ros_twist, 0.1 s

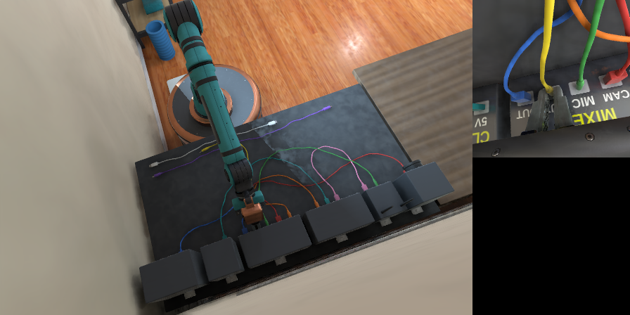R 828 293 51, 73 25 -64, -32 95 0, 9. Camera 1003 341 1133, -38 -11 -92, -3 99 -11

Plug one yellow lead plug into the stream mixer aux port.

twist: {linear: {x: 0.000, y: 0.000, z: 0.000}, angular: {x: 0.00, y: 0.00, z: 0.00}}
gripper: {position: 0.022}
